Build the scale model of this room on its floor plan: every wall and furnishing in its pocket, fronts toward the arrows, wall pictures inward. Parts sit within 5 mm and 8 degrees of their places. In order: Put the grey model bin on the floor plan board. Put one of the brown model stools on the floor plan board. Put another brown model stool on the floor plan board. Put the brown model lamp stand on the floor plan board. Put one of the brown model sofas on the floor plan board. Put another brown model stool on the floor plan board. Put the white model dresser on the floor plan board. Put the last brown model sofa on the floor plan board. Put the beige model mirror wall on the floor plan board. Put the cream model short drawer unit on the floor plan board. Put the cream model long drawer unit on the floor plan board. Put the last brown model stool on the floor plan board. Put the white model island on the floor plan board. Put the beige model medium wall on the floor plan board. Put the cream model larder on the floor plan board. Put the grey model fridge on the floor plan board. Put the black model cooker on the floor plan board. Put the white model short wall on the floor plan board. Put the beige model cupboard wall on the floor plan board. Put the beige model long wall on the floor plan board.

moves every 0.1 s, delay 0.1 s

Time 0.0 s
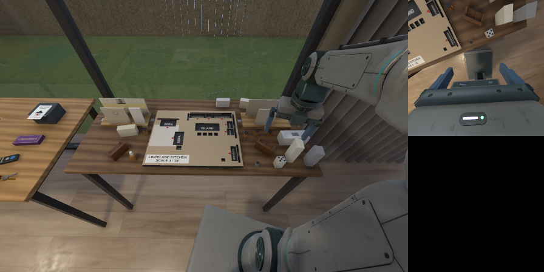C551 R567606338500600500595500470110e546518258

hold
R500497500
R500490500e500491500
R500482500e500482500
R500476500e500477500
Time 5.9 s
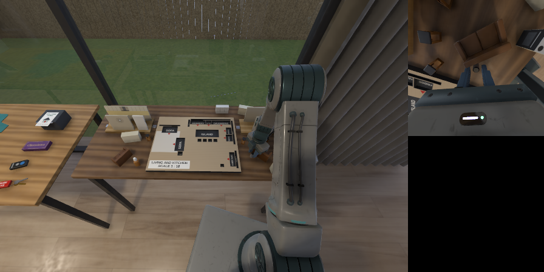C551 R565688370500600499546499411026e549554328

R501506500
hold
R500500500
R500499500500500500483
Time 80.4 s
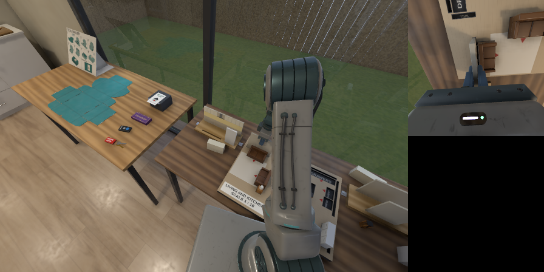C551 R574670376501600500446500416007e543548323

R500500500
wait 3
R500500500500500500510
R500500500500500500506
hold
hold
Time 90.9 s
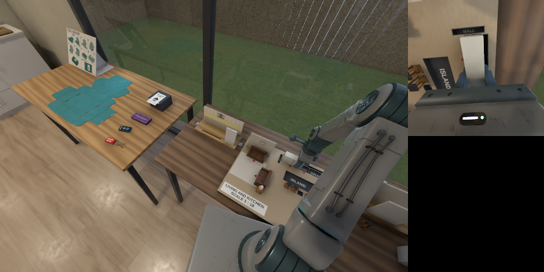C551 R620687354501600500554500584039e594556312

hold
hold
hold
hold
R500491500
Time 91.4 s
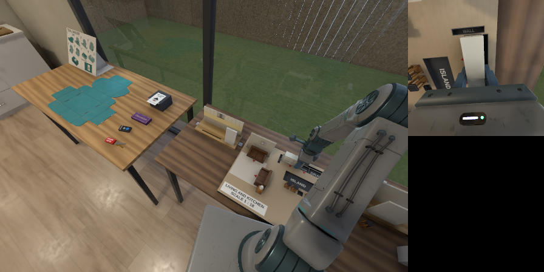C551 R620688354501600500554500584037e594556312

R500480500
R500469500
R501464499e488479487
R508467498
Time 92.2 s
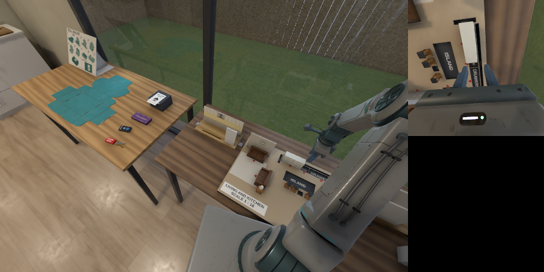C551 R633668352500600499558501582037e594548302

R563499489500506500503
R564504489500506500500
R563507489500506499500
R563509489500507499500
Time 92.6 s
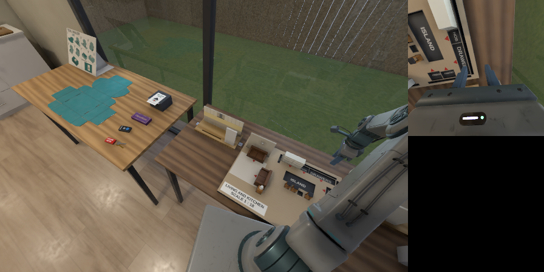C551 R660669347500600499565501576040e607558300

R562510489500507499500
R559511490500506500500
R554511491501505500500
R540509493501504499500
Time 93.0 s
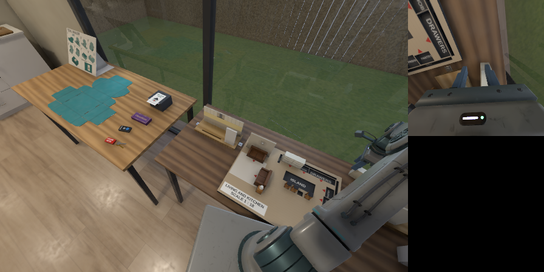C551 R684673343499600499571501570040e620575298

R525507496500503499500
R511503498
hold
hold
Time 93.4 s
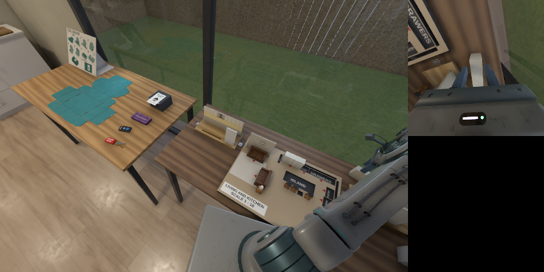C551 R691675341500600499573501568040e623582298

hold
R500509501
R500518501
R500525500
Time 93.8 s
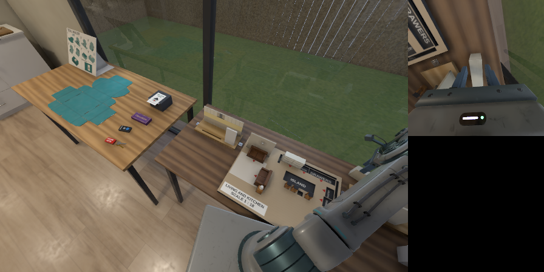C551 R691679342500600499573501568040e623584299

R500526500
R500524500
R500519500
R500512500
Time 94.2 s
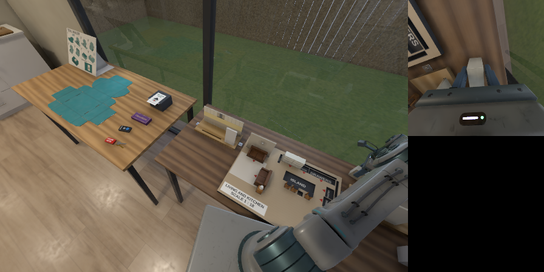C551 R691688342500600499573501568040e625589299

R500506500
hold
hold
R500500500500500500479
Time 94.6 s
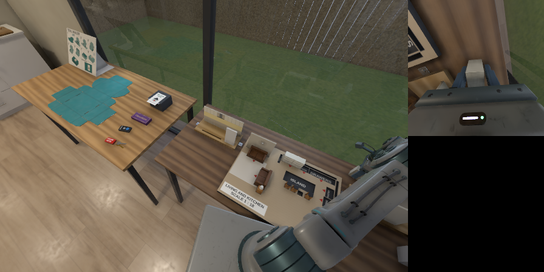C551 R691690342500600499573501568040e625591300

hold
hold
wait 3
R499492500
R499482500
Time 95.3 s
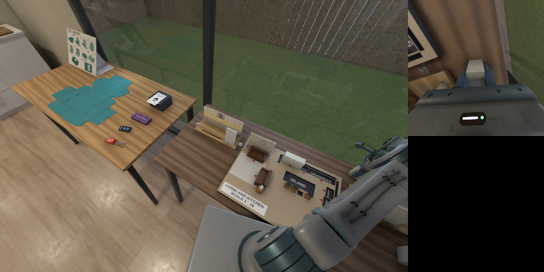C551 R691690342500600499573501568032e625591300

R500465500500501500500
R499451499500503500500
R495440499500510500500
R491436498500518500500
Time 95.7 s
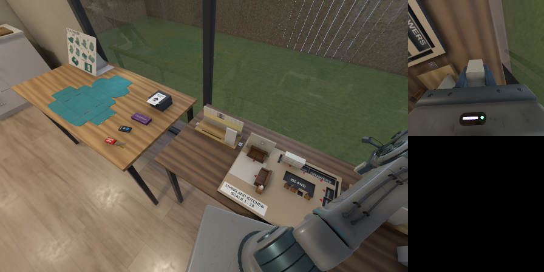C551 R691677341500600499575501567032e623583298

R487438497500527500500
R484445496500533501500
R484458496499536501500
R484470497499536500500
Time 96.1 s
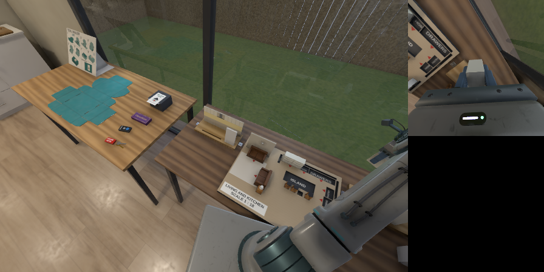C551 R685650340500600500596500529032e613562296

R484482497500536500500
R483491496500536500500
R484501495500536501500e484488507
R484508497500536501500
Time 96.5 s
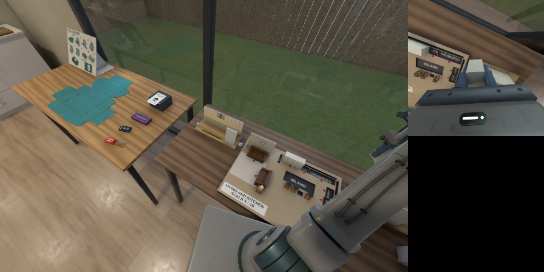C551 R678643339500600500597500477032e605555298

R485513497499536500500
R484518496499537500500
R484523495500537500500
R485525495500536500500
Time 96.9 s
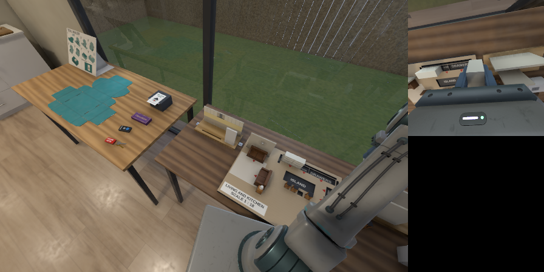C551 R672650337500600500571500430032e600553302

R485527495500536500500
R484529496499536501500
R484530495499536501500
R484531495500537500500
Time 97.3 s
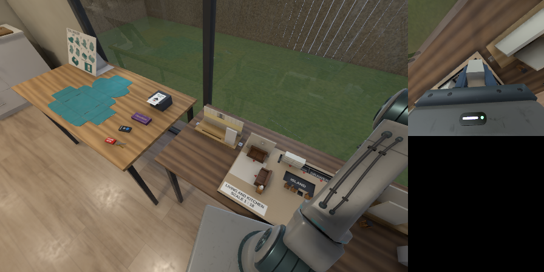C551 R666660335500600500533500405032e598554306

R484529495500537500500
R484528495500536500500
R485526495499534500500
R486523495499531500500
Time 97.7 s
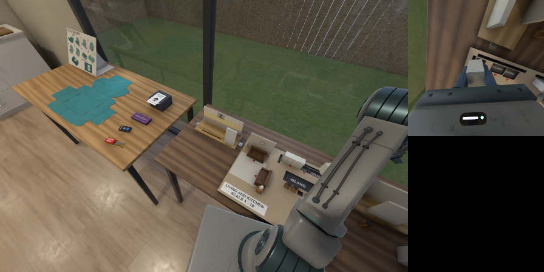C551 R659674333500600500473500404032e594558313

R489518496500523500500
R494513498500514500500
R497507498500506501500
hold
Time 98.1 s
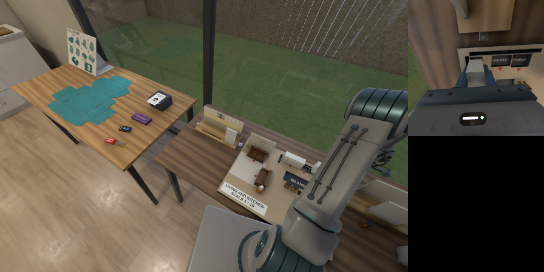C551 R655681332500600499446499416032e594561317

hold
hold
R500505501
R500510500501500500500
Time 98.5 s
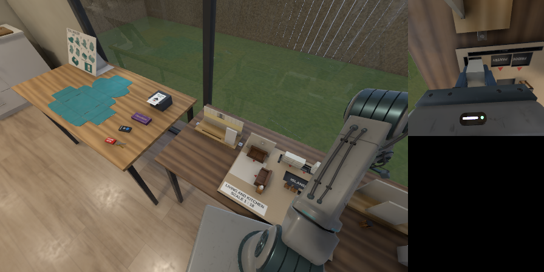C551 R655681332500600499446499416032e594561316

R500512500
R500510500
R500508500
R500506500
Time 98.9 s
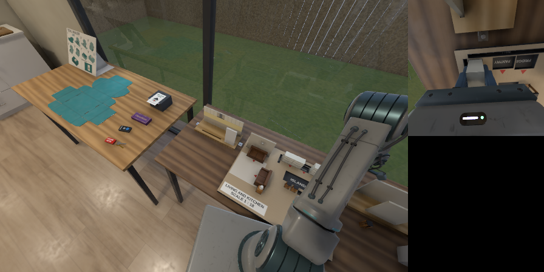C551 R655686332500600500446500416032e596564317

hold
R500500500
hold
hold
R500500500500500500510
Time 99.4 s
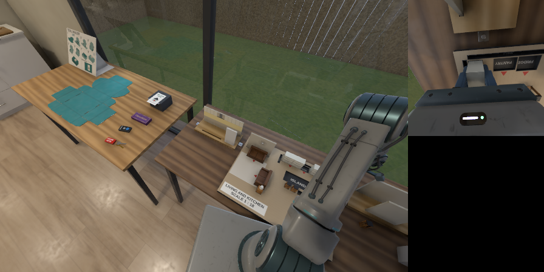C551 R655687332500600500446500416032e596564317

R500500500500500500506
hold
hold
hold
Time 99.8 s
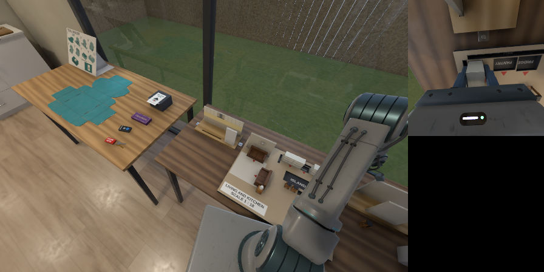C551 R655687332500600500446500416038e596565317

hold
R500491500
R500482500
R500475500
R499473500
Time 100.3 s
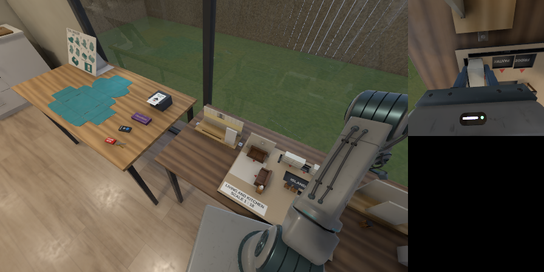C551 R655681332500600500446500416038e594561316

R500474499500501500500
R501477495500503500500
R504483486500511500500
R506488476500519500500
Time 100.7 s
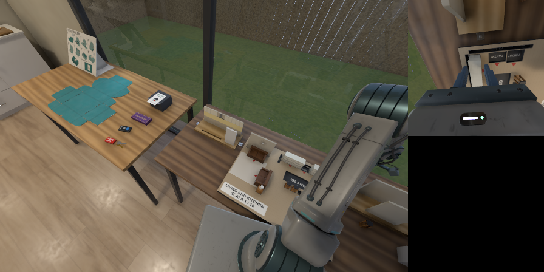C551 R655672330500600500443500418038e591556314

R509494465500528500500
R511498458500534500500
R513502454500537501500
R513505453499537501500e511506497
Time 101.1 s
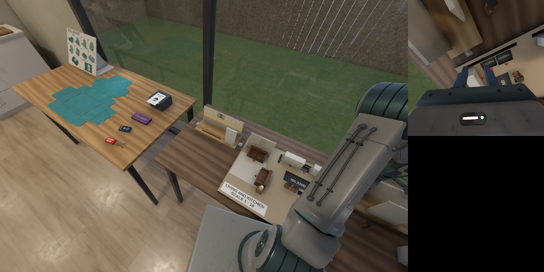C551 R660670313500600500411500455038e593554310

R513508453499537500500e513509497
R512510454500537500500e515510496
R511512455500535500500e518511494
R511513460500532500500
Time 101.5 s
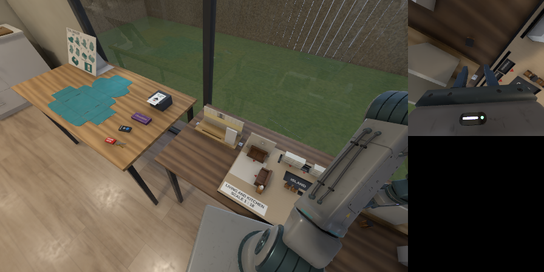C551 R665674293500600500400500507038e600558308

R508512470499523500500
R505510482499514500500
R502506492500507500500
hold
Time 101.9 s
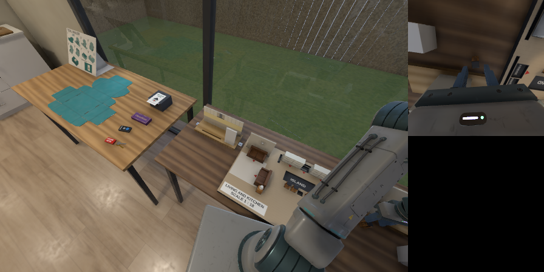C551 R667678284500600500405500532038e605562306

hold
hold
hold
hold
R499510500
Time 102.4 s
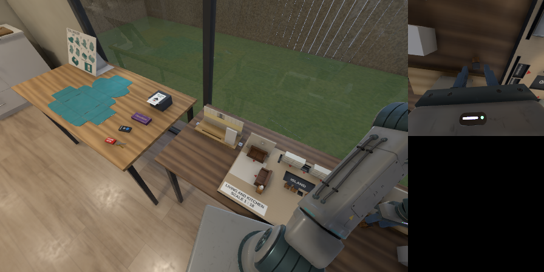C551 R667678284500600500405500532038e605562306

R499520500
R500525500
R501521500
R500514500
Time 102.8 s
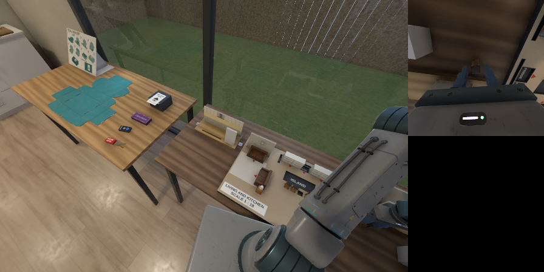C551 R667686284499600500405500532038e609567307

R500507500
hold
hold
R500500501500500499474
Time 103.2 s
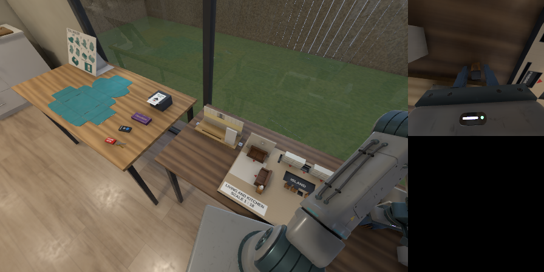C551 R667689284500600500405500532038e609568307

hold
R500500500500500500500
hold
hold
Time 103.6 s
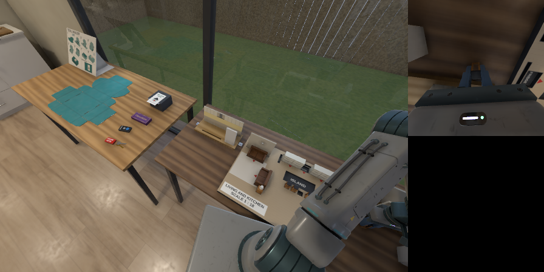C551 R667689284500600500405500532019e609568307

hold
R494492504500496500500
R486482508500491500500
R473469516500482500500
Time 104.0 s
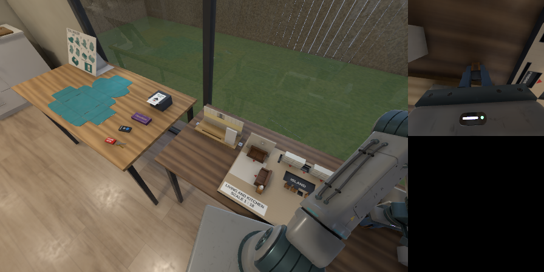C551 R665687285500600500404500528019e606564307

R463460522500475500500
R455458526499470500500
R451463528499467500500
R450470529500466501500
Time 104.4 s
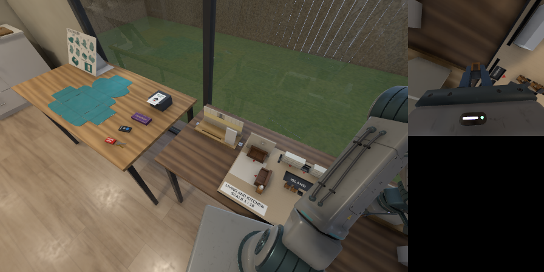C551 R652673293501600500400501497019e593550306

R450477529500466501500
R450485529500466501500
R450494529500466501500
R453505527500468500500
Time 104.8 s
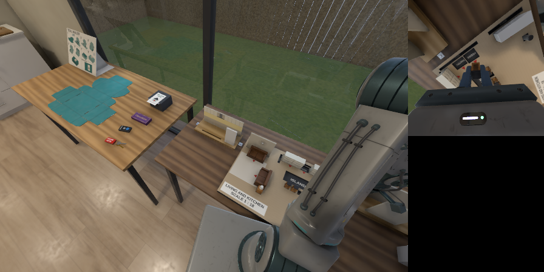C551 R628663307500600500417500444019e572535301

R458516524500472500500
R469531518500479500500
R481540511500487501500
R492536505500494501500
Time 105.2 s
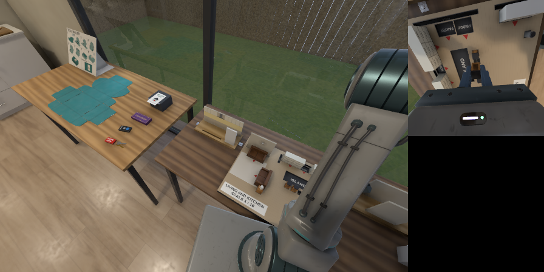C551 R613672316501600500443500418019e572538305

R497524501
R499511500
hold
hold
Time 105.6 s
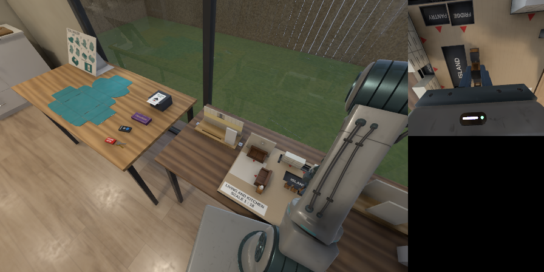C551 R611681317500600500446500416019e577542308

hold
R500505500
R500511500
R500512500
R500510500
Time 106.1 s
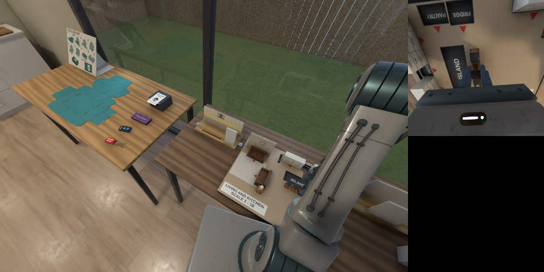C551 R611683317500600500446500416019e579543308

R500508500
R500506500
R500503500
hold
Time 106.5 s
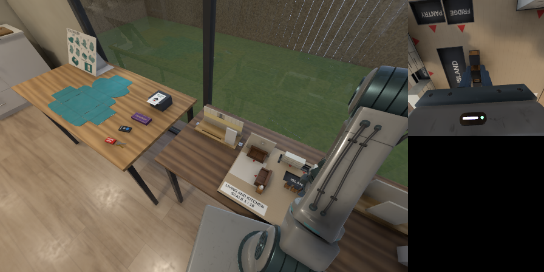C551 R611687317500600500446500416019e582545309

hold
R500500500500500500511
hold
hold
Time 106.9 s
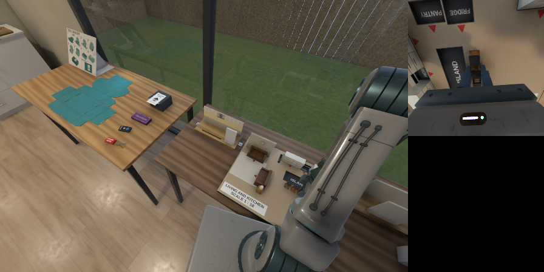C551 R611687317500600500446500416030e582545309

hold
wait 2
R500491500
R501482500
R501476499
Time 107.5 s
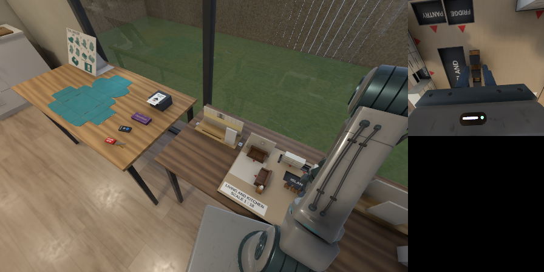C551 R611683317500600500446500416030e579543308

R504476497
R514478490
R525482482
R537486473
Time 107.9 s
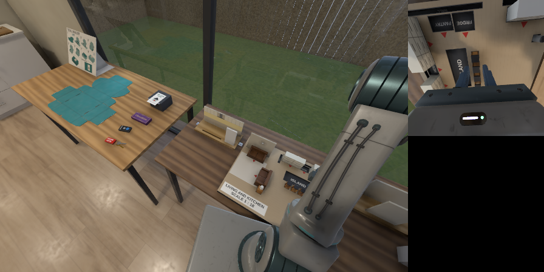C551 R617674313500600500446500416030e576538303

R544490467500499500507
R547493465
R548495465500500500509
R549497465500500500500
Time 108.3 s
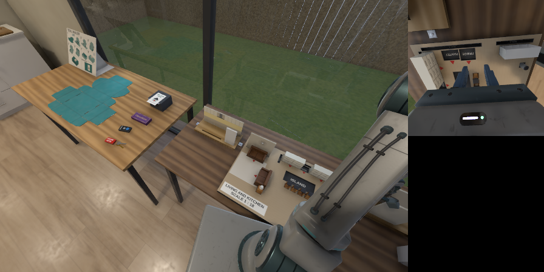C551 R636670299500600500446500416047e587539297

R549499464500499500509
R548501464
R548502465500500499509
R548503465
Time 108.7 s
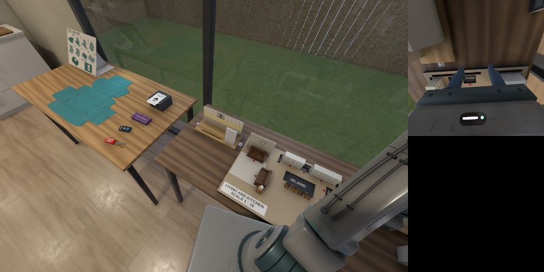C551 R654670285499600500447500415065e597543292

R548503465
R548504464500499500500
R549504465
R549505465
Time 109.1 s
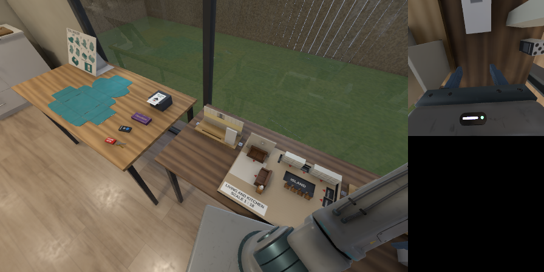C551 R677672268499600500448499415065e614554283

R548505465
R545504466
R540504469
R530503478499499499500
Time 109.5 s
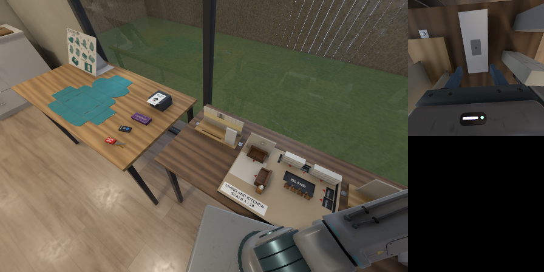C551 R696674254499600500448499415065e625567274

R519503486
R509501494500500499500
hold
hold
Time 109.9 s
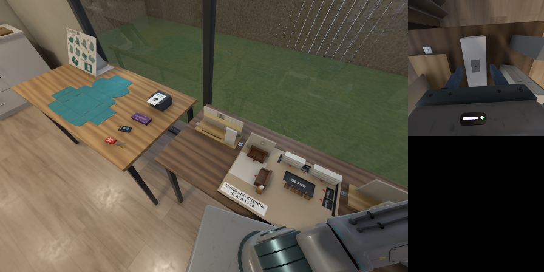C551 R701675250500600499448499414065e628571271

hold
hold
R499510500
R499520501
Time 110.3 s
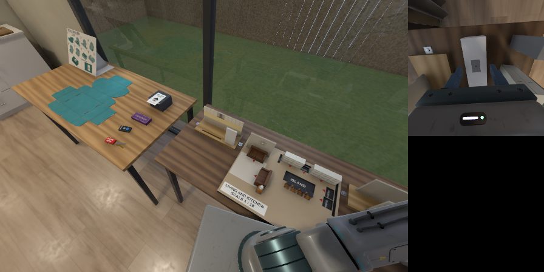C551 R701676250500600499448499414065e629571271

R500525501
R501521500
R500514500e504510503
R500507500
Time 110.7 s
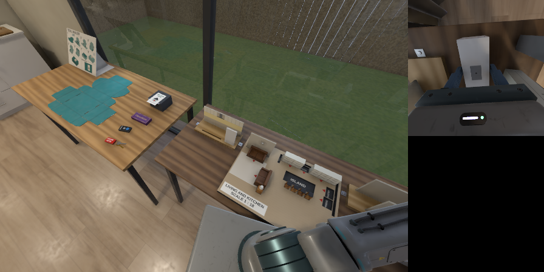C551 R701684250500600499448499414065e631576271

hold
hold
R499500499500500500478
R499500500
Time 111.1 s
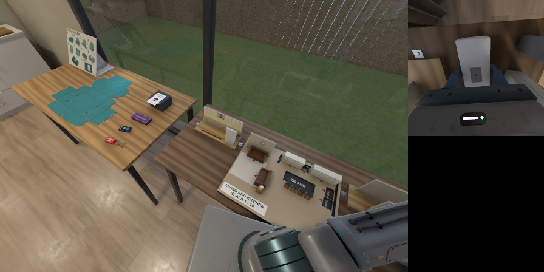C551 R701686250500600499448499414055e631577272

hold
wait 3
R495494505
R487487512
R476481523
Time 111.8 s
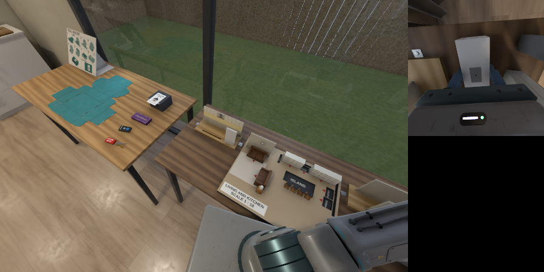C551 R699684252500600499448499414056e629574274

R465478532
R458477539
R455478542
R454480543500501501500
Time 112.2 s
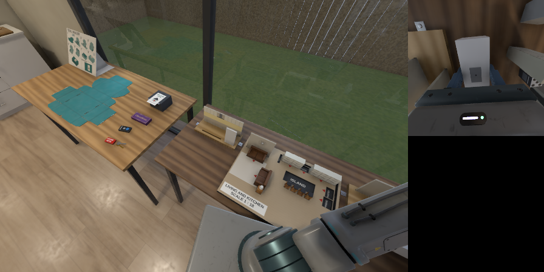C551 R687677263500600499448500415056e620562281

R453481543
R453482543
R453483543
R454485542500501500500
